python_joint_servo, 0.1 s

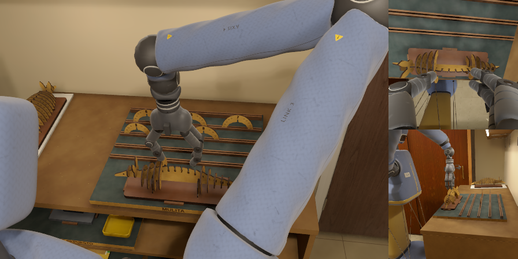R joints 133 30 -118 127 -68 26 -88, 586 -121 166, 0 -5 -100, 0 -100 5, 75, tips 0 -50 177, 15 48 178, -15 48 178. Torso joints 590. Base. Camera -147 -307 905, 75 14 -65, 15 -99 -4
arm.servo_j([2.323, 0.530, -2.062, 2.222, -1.186, 0.457, -1.529])
arm.gripper.move(0.075)
arm.move_thumb(0.000, -0.050, 0.177)
arm.move_index(0.015, 0.048, 0.178)
arm.move_middle(-0.015, 0.048, 0.178)
torso.move(0.590)
base.move(0.000, 0.000, 0.000)

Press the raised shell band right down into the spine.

arm.servo_j([2.319, 0.528, -2.062, 2.221, -1.184, 0.453, -1.527])
arm.gripper.move(0.076)
arm.move_index(0.015, 0.049, 0.178)
arm.move_middle(-0.015, 0.049, 0.178)
